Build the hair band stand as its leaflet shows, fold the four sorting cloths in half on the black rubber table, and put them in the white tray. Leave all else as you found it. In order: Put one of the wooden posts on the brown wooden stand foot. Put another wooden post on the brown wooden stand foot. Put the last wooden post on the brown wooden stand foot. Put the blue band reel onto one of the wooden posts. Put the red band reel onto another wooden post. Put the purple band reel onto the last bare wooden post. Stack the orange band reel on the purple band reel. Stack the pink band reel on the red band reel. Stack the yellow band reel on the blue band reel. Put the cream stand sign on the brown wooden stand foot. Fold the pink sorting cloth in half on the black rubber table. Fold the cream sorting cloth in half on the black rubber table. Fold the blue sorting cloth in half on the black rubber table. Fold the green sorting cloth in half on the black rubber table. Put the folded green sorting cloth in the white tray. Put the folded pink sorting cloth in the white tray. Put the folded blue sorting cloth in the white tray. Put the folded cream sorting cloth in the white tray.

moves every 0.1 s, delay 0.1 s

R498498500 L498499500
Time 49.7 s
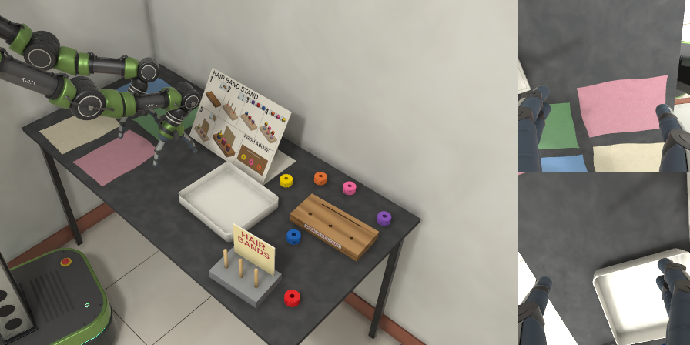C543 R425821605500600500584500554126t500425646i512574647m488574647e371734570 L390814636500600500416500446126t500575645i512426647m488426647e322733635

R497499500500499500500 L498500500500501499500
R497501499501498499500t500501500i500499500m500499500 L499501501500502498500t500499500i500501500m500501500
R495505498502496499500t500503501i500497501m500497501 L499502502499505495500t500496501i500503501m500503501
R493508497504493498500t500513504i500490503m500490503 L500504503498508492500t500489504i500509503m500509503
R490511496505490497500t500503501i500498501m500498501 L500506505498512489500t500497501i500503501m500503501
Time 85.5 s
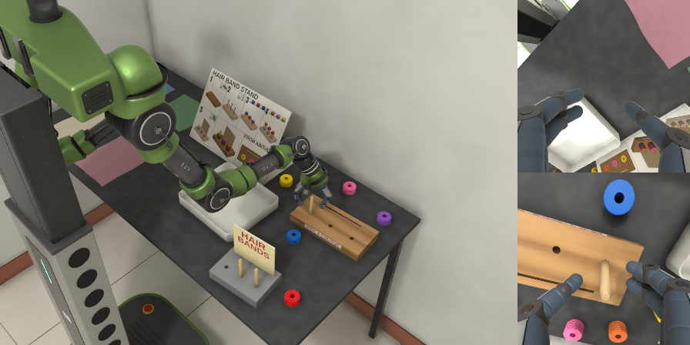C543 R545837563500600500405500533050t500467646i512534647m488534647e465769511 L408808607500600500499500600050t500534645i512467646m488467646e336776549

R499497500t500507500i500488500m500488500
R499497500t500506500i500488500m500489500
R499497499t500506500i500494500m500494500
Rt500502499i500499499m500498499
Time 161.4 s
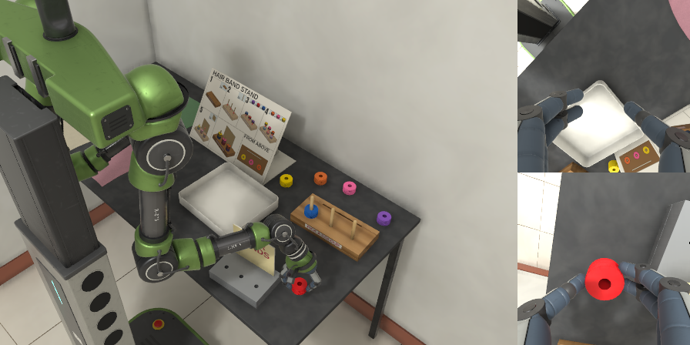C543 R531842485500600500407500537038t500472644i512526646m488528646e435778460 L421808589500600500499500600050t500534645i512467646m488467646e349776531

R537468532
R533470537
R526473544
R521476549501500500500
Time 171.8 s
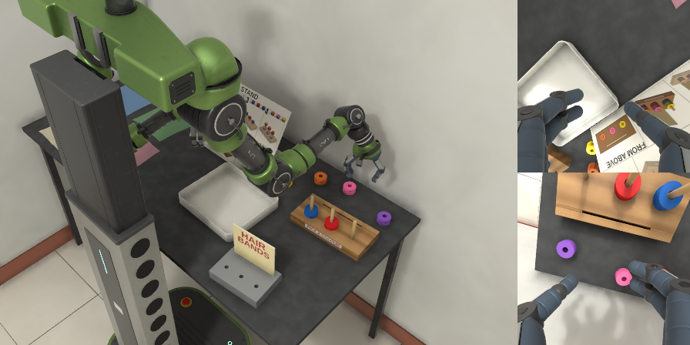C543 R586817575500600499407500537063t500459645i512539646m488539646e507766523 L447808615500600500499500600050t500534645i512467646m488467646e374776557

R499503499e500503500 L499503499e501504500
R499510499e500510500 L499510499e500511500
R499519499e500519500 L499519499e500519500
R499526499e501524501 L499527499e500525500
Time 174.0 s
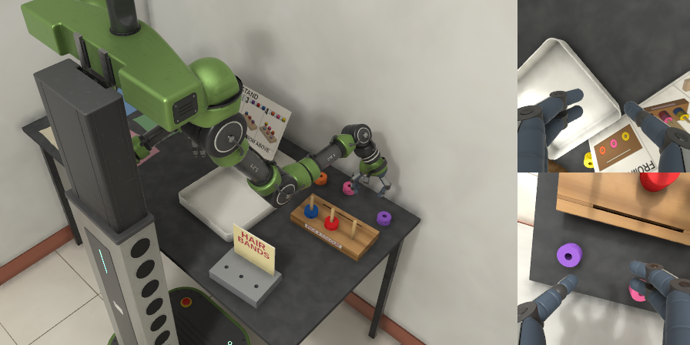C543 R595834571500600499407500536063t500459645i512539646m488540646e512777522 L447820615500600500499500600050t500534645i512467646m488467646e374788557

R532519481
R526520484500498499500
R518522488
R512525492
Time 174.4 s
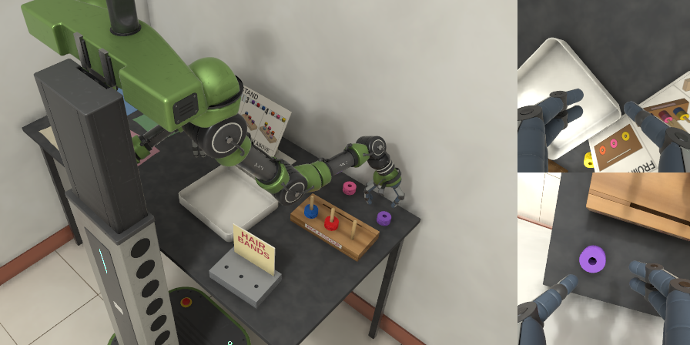C543 R605840565500600500406500533063t500459645i512539646m488540646e518773522 L447820614500600500499500600050t500534645i512467646m488467646e374788557

R507526495
R503526497
R501524499
R499522499
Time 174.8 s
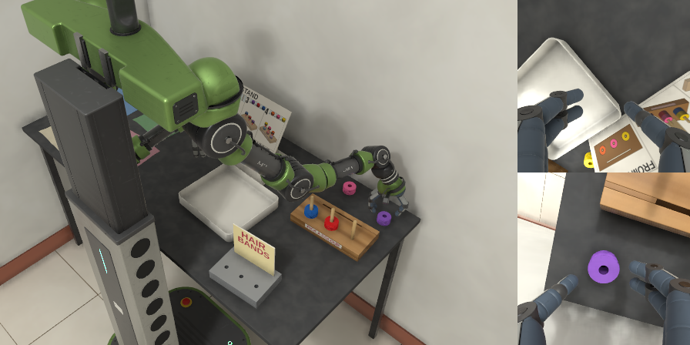C543 R609848563500600500405500532063t500459645i512539646m488540646e522770523 L447820615500600500499500600050t500534645i512467646m488467646e374788557

R499517500
R499512500
R499507500
R499503499
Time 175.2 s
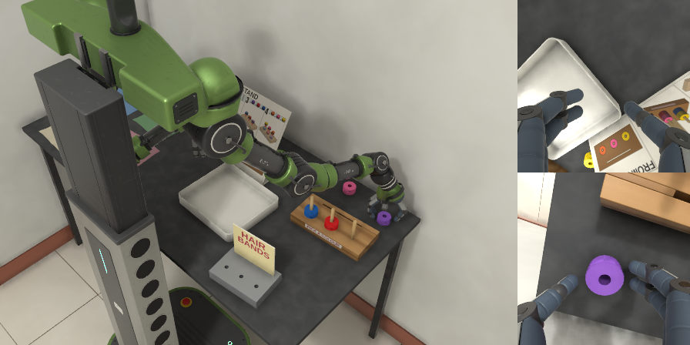C543 R609855563500600500405500533063t500459645i512539646m488540646e525768524 L447820615500600500499500600050t500534645i512467646m488467646e374788557

hold
hold
hold
Rt500505500i500495500m500495500
hold
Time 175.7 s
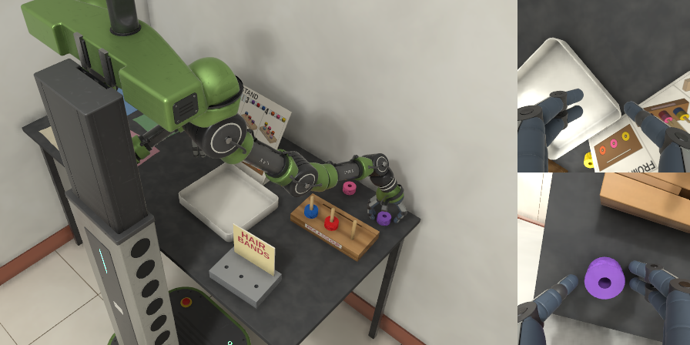C543 R609856563500600500405500533063t500459645i512539646m488539646e525768525 L447820614500600500499500600050t500534645i512467646m488467646e374788557

Ri500495500
Rt500505500i500495500m500495500
Ri500495500m500496500
Rt500504500i500495500m500496500
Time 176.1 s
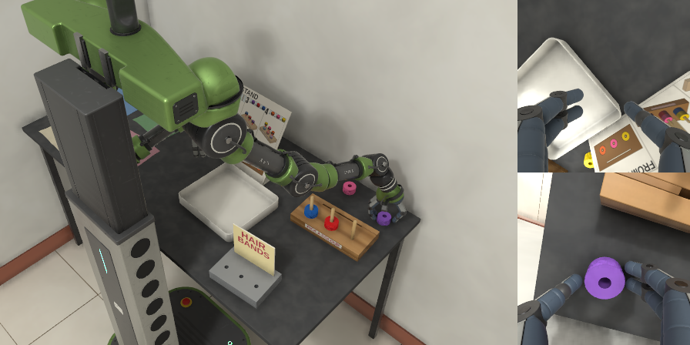C543 R609856563500600500405500533051t500465645i512533647m488534646e525768525 L447820615500600500499500600050t500534645i512467646m488467646e374788557

Rt500504500i500495500m500496500
Rt500504500i500495500m500496500
Rt500504500i500495500m500496500
Rt500499501i500500499m500496501
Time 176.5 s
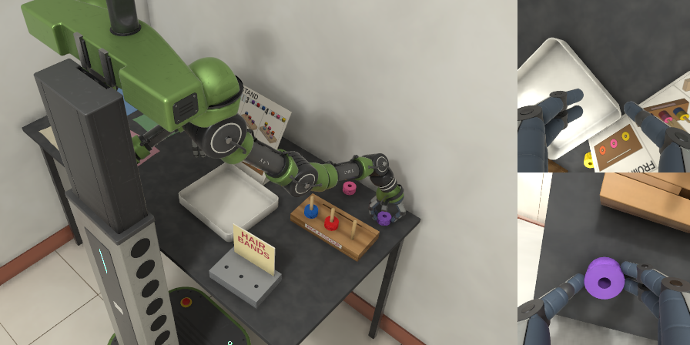C543 R609856563500600500405500533043t500469645i512529647m488529646e525768525 L447820615500600500499500600050t500534645i512467646m488467646e374788557

Ri500501500m500496501
Rt500501500i500498500m500499500
Rt500507498i500495499m500498499
Rt500512497i500491498m500495498
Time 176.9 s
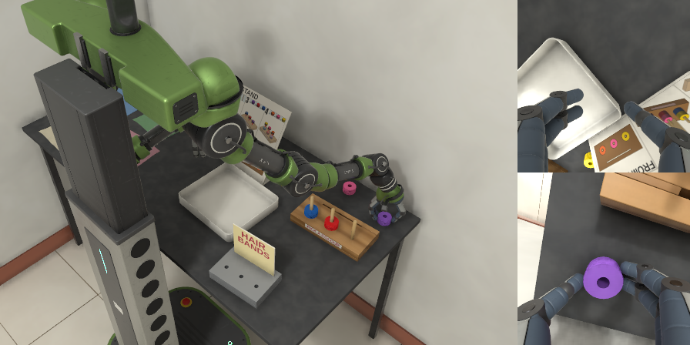C543 R609856563500600500405500533042t500468646i512528647m488527647e525768525 L447820615500600500499500600050t500534645i512467646m488467646e374788557

Rt500512497i500491498m500493498
Ri500491498
Ri500490498m500492498
hold
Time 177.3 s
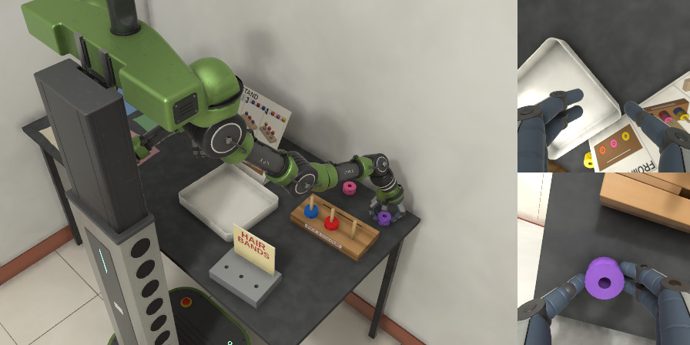C543 R609856563500600500405500533038t500472645i512527646m488527646e525768525 L447820615500600500499500600050t500534645i512467646m488467646e374788557

hold
R499496500
R499492500
R499484500
R498477499
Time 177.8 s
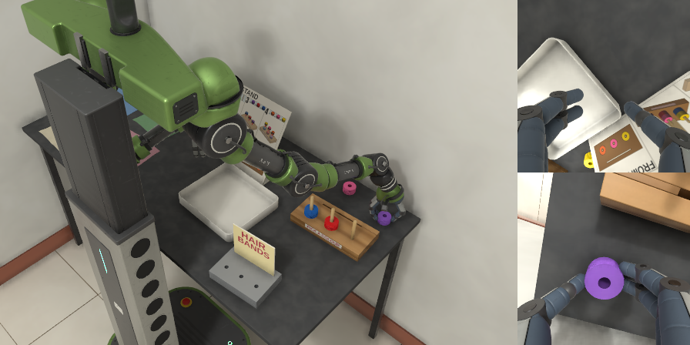C543 R609855563500600500405500533038t500471645i512527646m488527646e525768524 L447820615500600500499500600050t500534645i512467646m488467646e374788557

R498470499
R498465499
R496460497501499500500
R492459493
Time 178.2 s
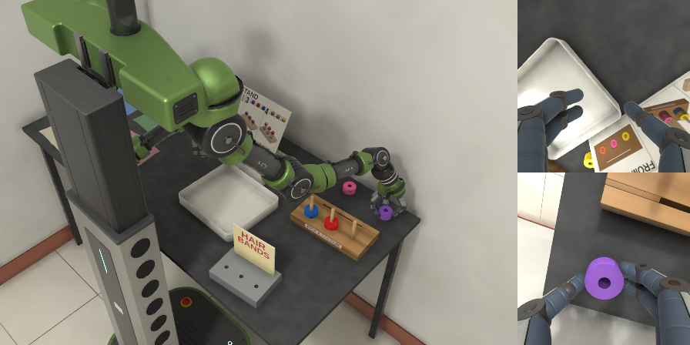C543 R609847563500600500405501533038t500471645i512527646m488527646e522771522 L447820614500600500499500600050t500534645i512467646m488467646e374788557

R484458487
R477458480
R471458475
R468458472
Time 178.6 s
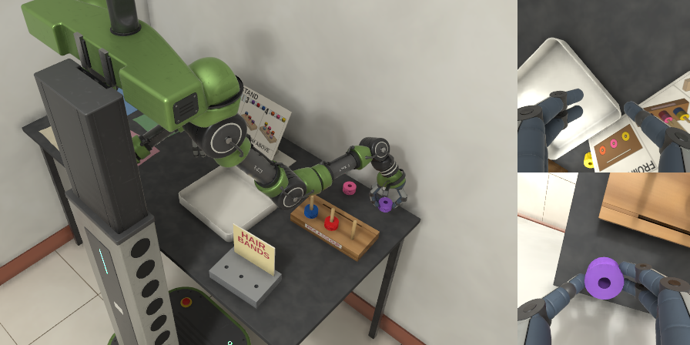C543 R605834560501600501405500532038t500471645i512527646m488527646e516776518 L447820615500600500499500600050t500534645i512467646m488467646e374788557

R467461472
R467466472
R467475473
R467484473
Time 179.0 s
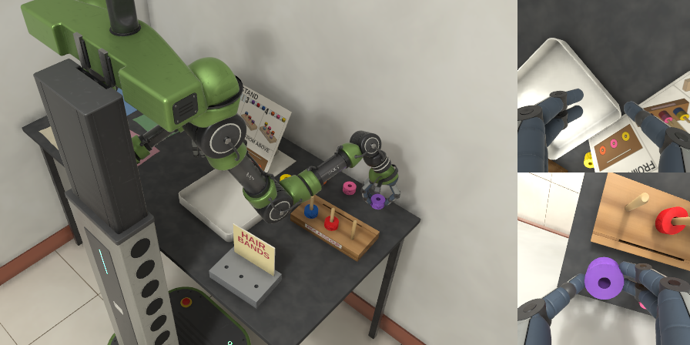C543 R596822551501600501405500532038t500471645i512527646m488527646e506782511 L447820614500600500499500600050t500534645i512467646m488467646e374788557

R467492473
R468497474
R470499476
R472501479
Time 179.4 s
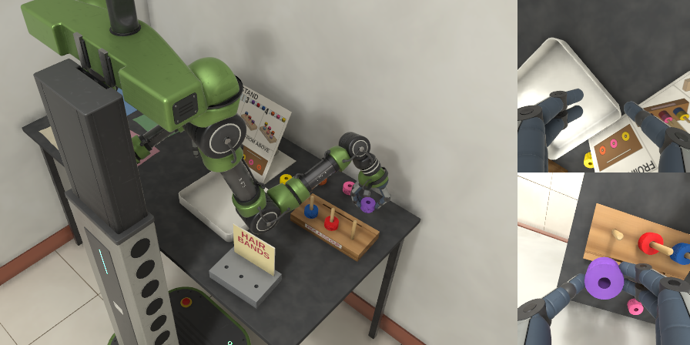C543 R586818543501600501405500532038t500471645i512527646m488527646e498786505 L447820615500600500499500600050t500534645i512467646m488467646e374788557

R478505483
R484509488
R490512493
R495512496
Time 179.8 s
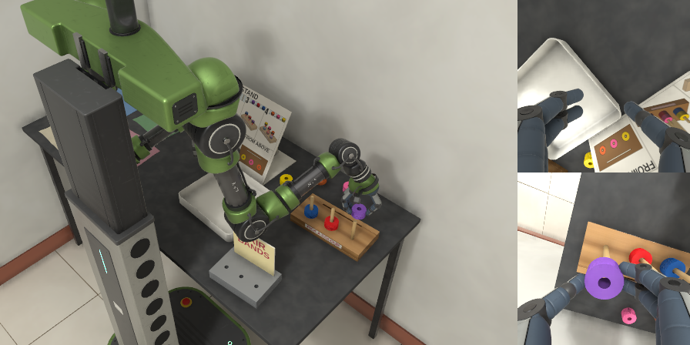C543 R578820537500600501405500532038t500471645i512527646m488527646e490789501 L447820614500600500499500600050t500534645i512467646m488467646e374788557

R497510498
R499507499
R499504499
hold
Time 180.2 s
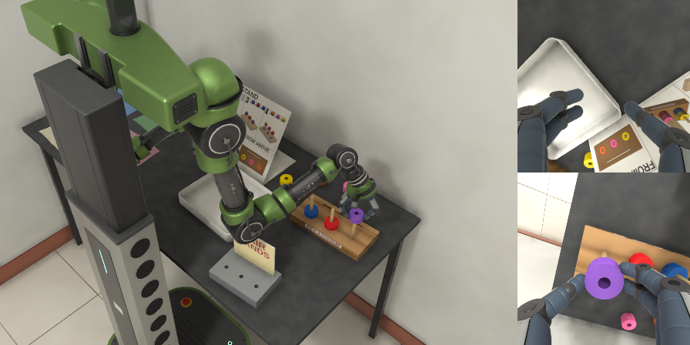C543 R577823536500600501405500532038t500471645i512527646m488527646e488789500 L447820615500600500499500600050t500534645i512467646m488467646e374788557

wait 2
R499500500
hold
R499502499
R499504498499501500500
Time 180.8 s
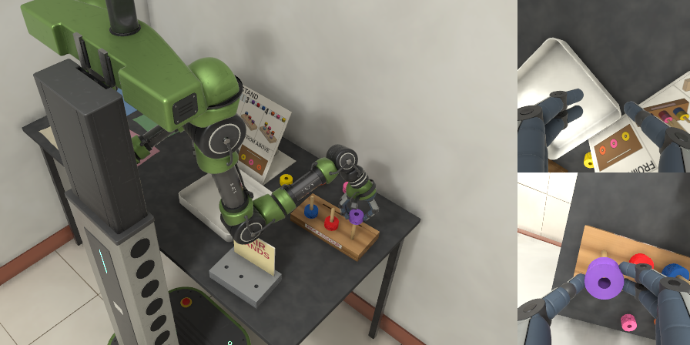C543 R577824536500600501405500532038t500471645i512527646m488527646e488789499 L447820615500600500499500600050t500534645i512467646m488467646e374788557

R499507498
R499510499
R499515499
R499520499
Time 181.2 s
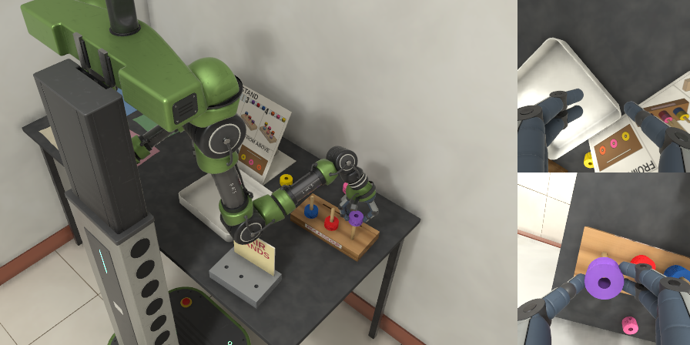C543 R577826536500600500405500532038t500471645i512527646m488527646e488789499 L447820615500600500499500600050t500534645i512467646m488467646e374788557

R499525499
R499529499
R499531500
R499532500
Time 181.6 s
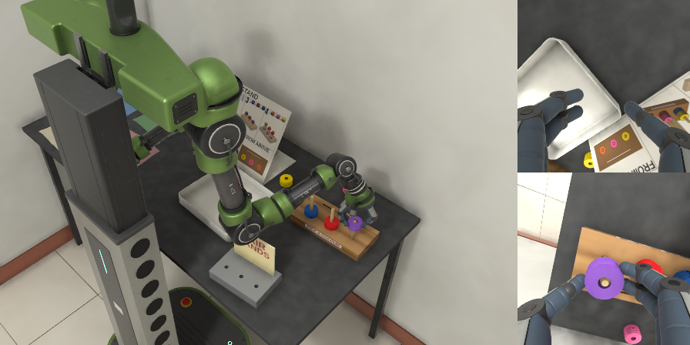C543 R577833536500600500405500533038t500471645i512527647m488527646e487789499 L447820615500600500499500600050t500534645i512467646m488467646e374788557

R498530500
R498527499
R499520499
R499514499
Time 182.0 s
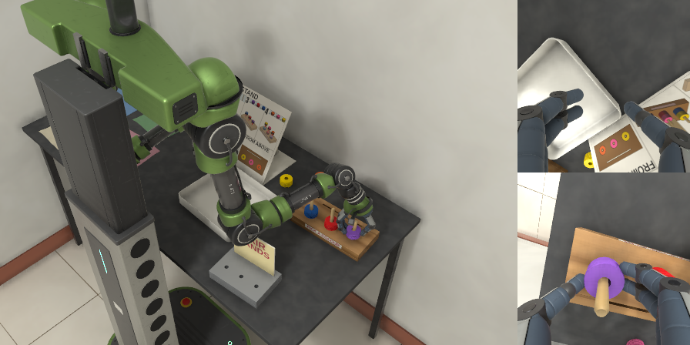C543 R577843536500600500405500533039t500471645i512527647m488527646e486789498 L447820615500600500499500600050t500534645i512467646m488467646e374788557

hold
hold
hold
R499500500
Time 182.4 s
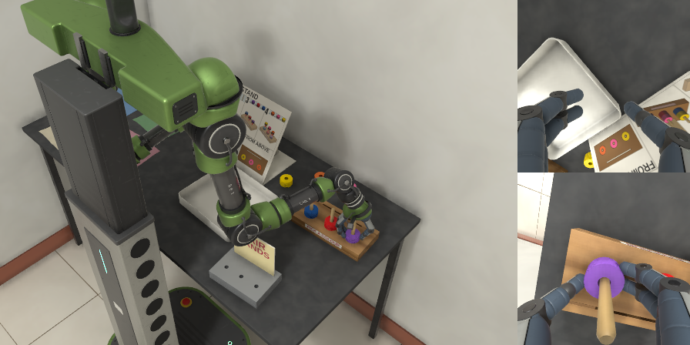C543 R577847536500600500405500533039t500471645i512527647m488527646e486790498 L447820615500600500499500600050t500534645i512467646m488467646e374788557

hold
hold
hold
Rt500508499i500493499m500494499
Rt500503500i500498500m500498500
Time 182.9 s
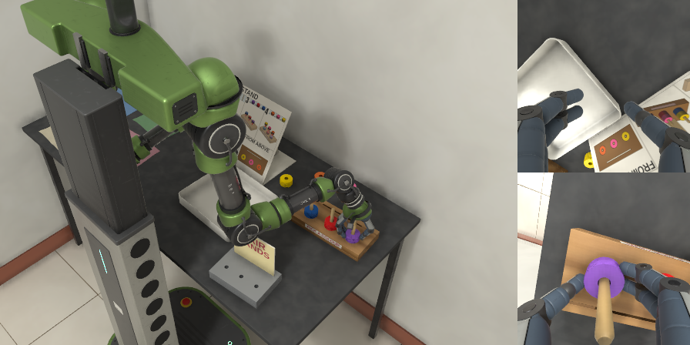C543 R577847536500600500405500533039t500471645i512527647m488527646e486790498 L447820615500600500499500600050t500534645i512467646m488467646e374788557

Rt500499500i500501500m500501500
Rt500498500i500502500m500502500
Rt500497500i500503500m500504500
Rt500496500i500504500m500504500
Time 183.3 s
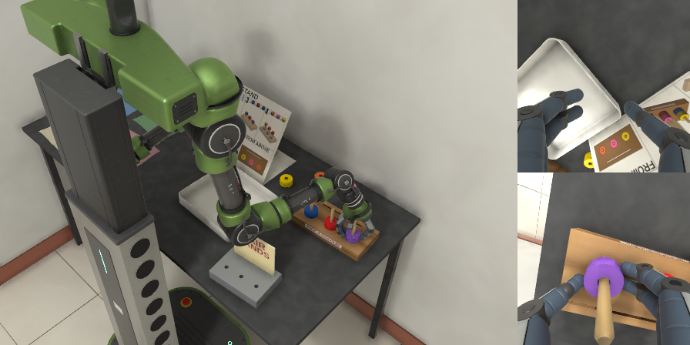C543 R577847536500600500405500533043t500468645i512529647m488528646e486790498 L447820615500600500499500600050t500534645i512467646m488467646e374788557

Rt500494500i500507500m500507500
Rt500496500
hold
hold
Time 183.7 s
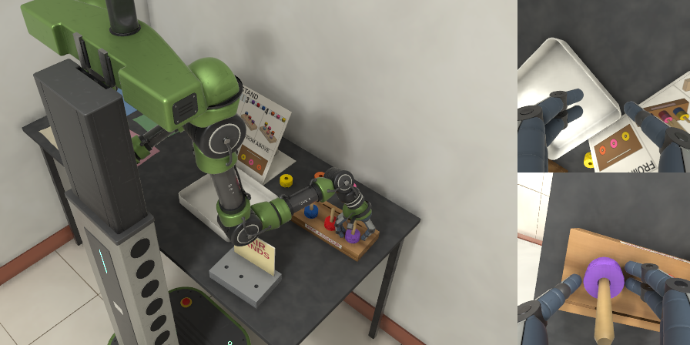C543 R577847536500600500405500533054t500463645i512535647m488535646e486790498 L447820615500600500499500600050t500534645i512467646m488467646e374788557

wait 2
R500496499
R500491499t500499500m500501500
R500482499
R499473500i500501500
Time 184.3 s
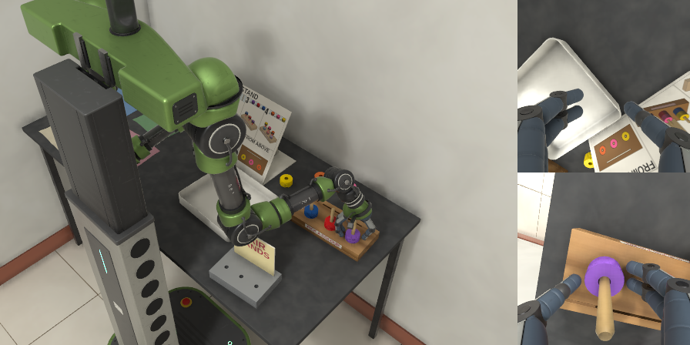C543 R577846536500600500405500533056t500463645i512536647m488536646e486790498 L447820615500600500499500600050t500534645i512467646m488467646e374788557

R499464500t500499500m500501500
R499458500t500499500i500502500
R499454500m500501500
R499453501t500499500m500502500
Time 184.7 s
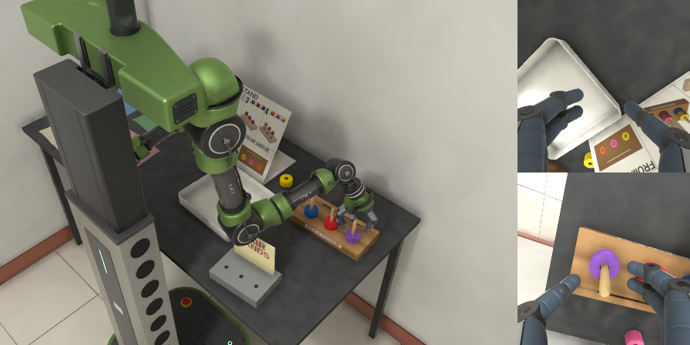C543 R577835536500600500405500533057t500462645i512537647m488536646e486789498 L447820615500600500499500600050t500534645i512467646m488467646e374788557

R497457506t500499500
R496463514500499500500
R492474527500498500500
R489485540500497500500t500499500i500501500
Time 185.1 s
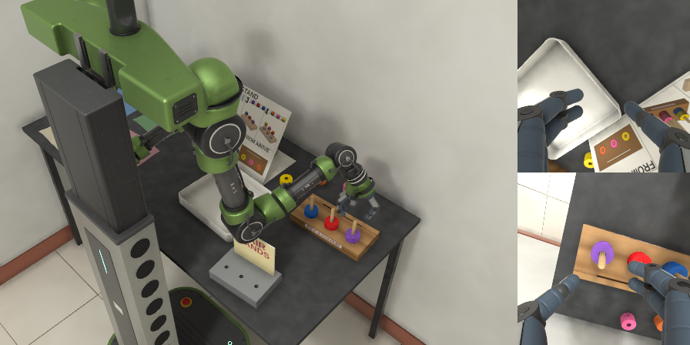C543 R577822538500600500405501532059t500461645i512538647m488538646e488789500 L447820614500600500499500600050t500534645i512467646m488467646e374788557

R486494551500496501500
R485499557500496501500
R485501560500496500500
R484501561501496500500t500499500i500501500m500501500
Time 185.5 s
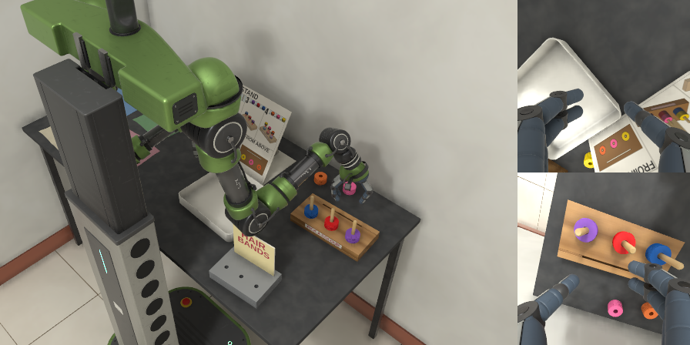C543 R573820554500600499404500528060t500461645i512538647m488538646e492788505 L447820615500600500499500600050t500534645i512467646m488467646e374788557

R484501561501496500500
R484501560501496500500i500501500
R484502561501496500500m500501500
R484503561501496500500
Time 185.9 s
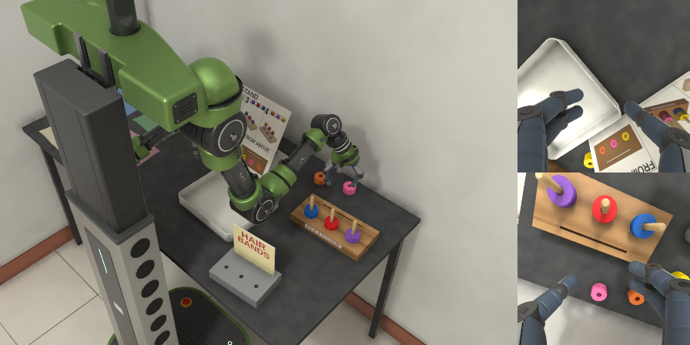C543 R568820573500600500403500524061t500460645i512539647m488539646e495785514 L447820615500600500499500600050t500534645i512467646m488467646e374788557

R484507560500496500500
R483511558
R483515557
R483519556
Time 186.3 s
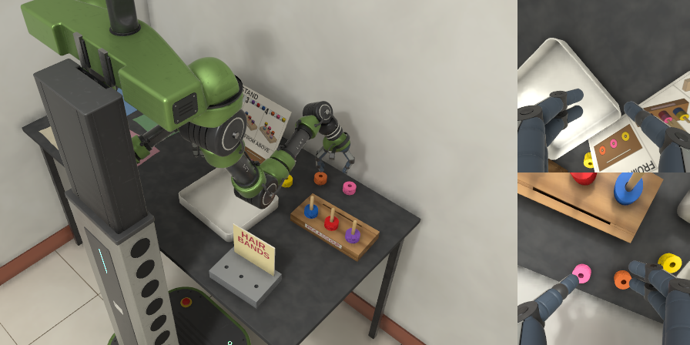C543 R563823592500600499402500521062t500460645i512539647m488539646e497781524 L447820615500600500499500600050t500534645i512467646m488467646e374788557

R484521552501500500500
R486523546
R489527535
R492531524
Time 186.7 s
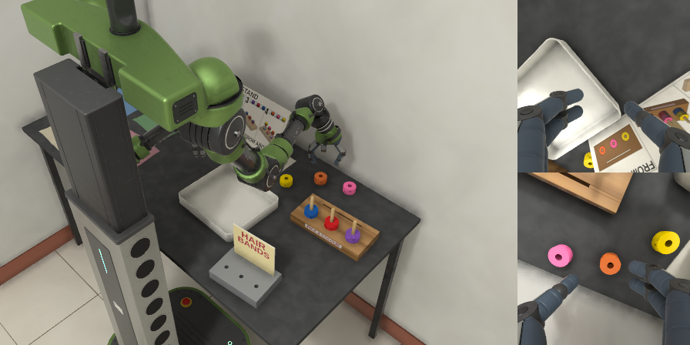C543 R559830608500600499402500521062t500460645i512539647m488539646e499775536 L447820615500600500499500600050t500534645i512467646m488467646e374788557

R496533512
R498531505
R499524501
R499516500
